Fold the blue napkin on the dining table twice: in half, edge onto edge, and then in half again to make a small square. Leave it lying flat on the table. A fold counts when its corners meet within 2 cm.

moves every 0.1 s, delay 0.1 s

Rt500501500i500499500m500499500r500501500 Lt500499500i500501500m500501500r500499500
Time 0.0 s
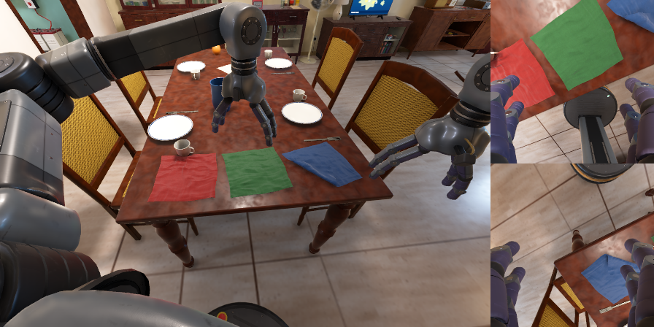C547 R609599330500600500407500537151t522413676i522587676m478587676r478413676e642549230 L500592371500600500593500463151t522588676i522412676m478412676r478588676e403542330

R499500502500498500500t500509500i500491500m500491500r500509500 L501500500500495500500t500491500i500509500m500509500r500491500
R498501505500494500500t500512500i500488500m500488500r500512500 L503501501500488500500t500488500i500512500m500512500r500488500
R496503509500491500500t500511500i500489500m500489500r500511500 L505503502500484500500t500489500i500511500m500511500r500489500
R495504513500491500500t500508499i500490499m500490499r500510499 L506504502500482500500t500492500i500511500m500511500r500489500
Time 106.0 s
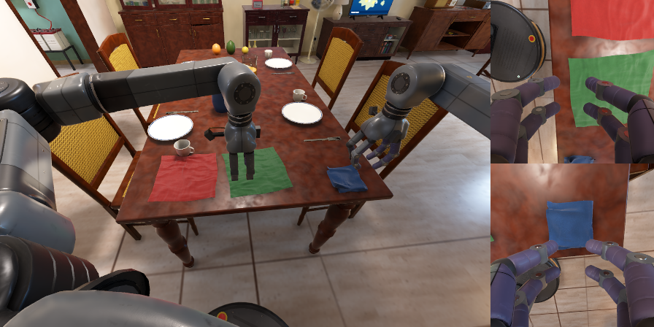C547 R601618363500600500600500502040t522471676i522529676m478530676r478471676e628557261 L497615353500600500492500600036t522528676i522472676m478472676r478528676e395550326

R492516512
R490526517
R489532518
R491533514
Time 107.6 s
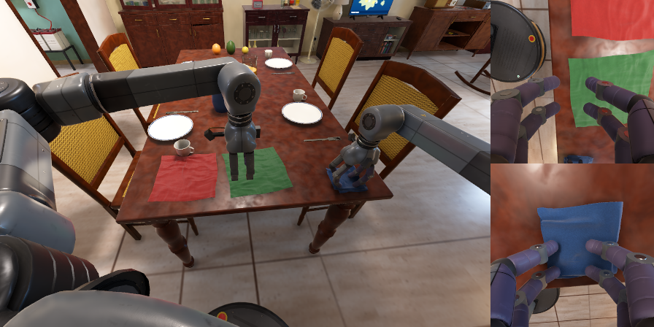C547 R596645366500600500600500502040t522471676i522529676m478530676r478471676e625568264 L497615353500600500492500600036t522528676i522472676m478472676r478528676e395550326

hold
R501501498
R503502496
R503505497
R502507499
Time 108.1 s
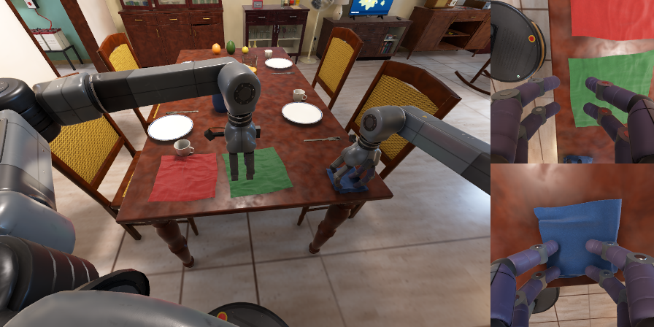C547 R597647365500600500600500502040t522471676i522529676m478530676r478471676e626568264 L497615353500600500492500600036t522528676i522472676m478472676r478528676e395550326

R501505500
R500502500
R500495501
R499488505
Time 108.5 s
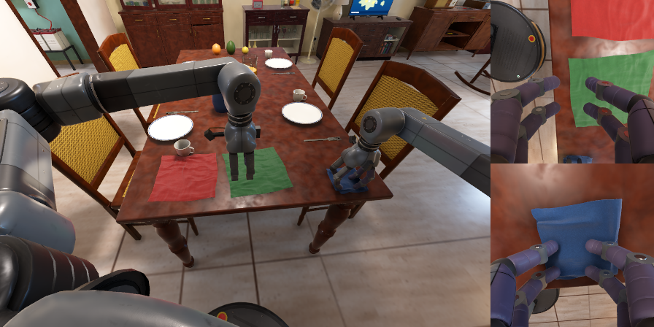C547 R597647365500600500600500502039t522471676i522529676m478529676r478471676e626568264 L497615353500600500492500600036t522528676i522472676m478472676r478528676e395550326

R496484517
R493485529
R492493535
R493500533
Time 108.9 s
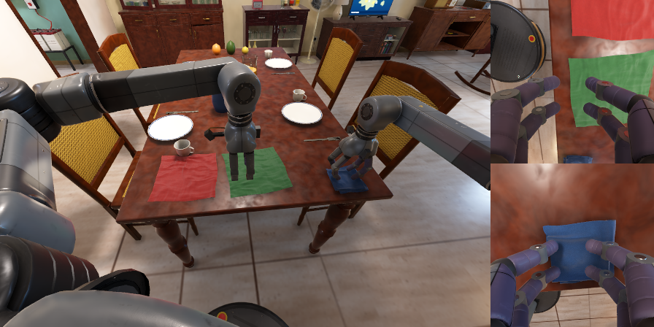C547 R595641376500600500600500502039t522471676i522529676m478529676r478471676e618566273 L497615353500600500492500600036t522528676i522472676m478472676r478528676e395550326

R496503519
hold
hold
hold
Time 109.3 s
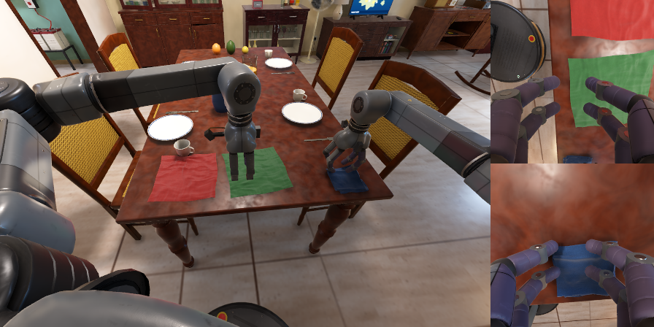C547 R594642381500600500600500502039t522471676i522529676m478529676r478471676e613566277 L497615353500600500492500600036t522528676i522472676m478472676r478528676e395550326

R501498501500508500500t500496500i500504500m500504500r500496500 L508500499
R502496503500515500500t500487500i500513500m500513500r500487500 L517501498
R503493503500518500500t500488500 L527501496
R505492501500518500500 L535502495
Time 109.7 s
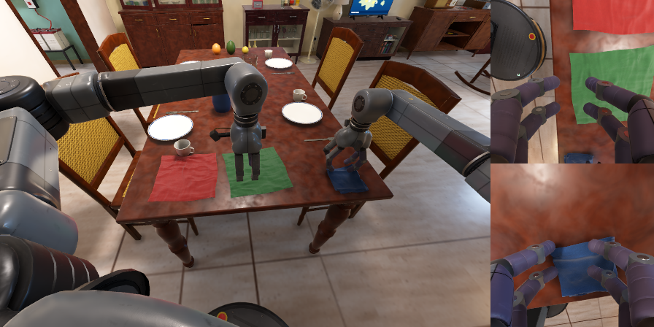C547 R595640381500600500599500484059t522460676i522538676m478539676r478462676e613566277 L504615352500600500492500600036t522528676i522472676m478472676r478528676e401549330

R506491500501518500500 L540503495
R507492500500518500500 L542504495
R508493499500518500500 L543505495e540499517
R509494498500518500500 L543506496e539497514
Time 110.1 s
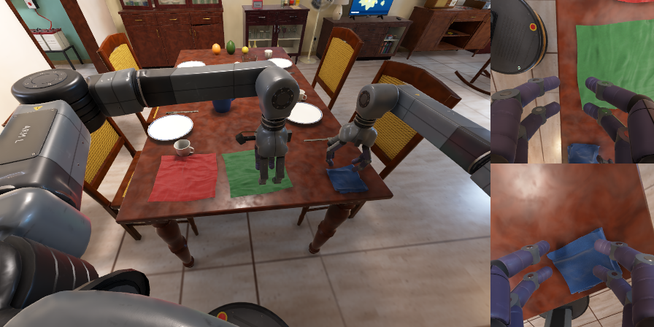C547 R597637381500600500591500458065t522458676i522542676m478542676r478458676e614565277 L522617350499600500492500600036t522528676i522472676m478472676r478528676e417550338

R511495496500518500500e506496495 L543507496
R511497494500517500500 L543508496
R512497495500517500500 L543508496
R511501493500518500500 L541511496
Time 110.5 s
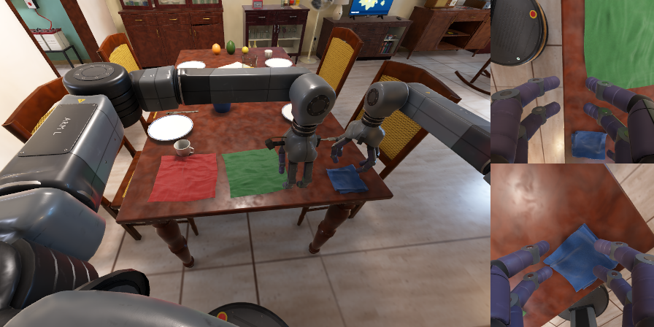C547 R602636379500600500576500435065t522458676i522542676m478542676r478458676e617563274 L541620348499600500492500600036t522528676i522472676m478472676r478528676e436549343

R511501494500518500500 L541512498
R511502493500518500500 L541513498
R510502493500517500500 L541514498
R510502493500517500500 L541515499
